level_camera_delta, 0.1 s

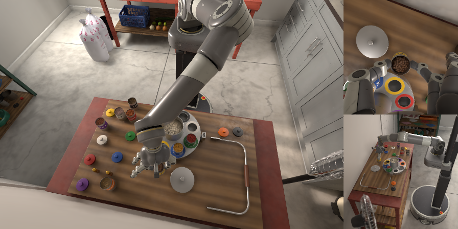R -71 719 147, 2 98 -21, -100 0 -9, 43, tips 0 -35 175, 30 112 167, 0 31 177, -30 112 167. Base. Camera 834, -1 87 50, 100 2 0

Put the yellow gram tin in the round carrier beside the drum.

R501475528500500500485t500527491i500492505m500460483r500492505 B500500500
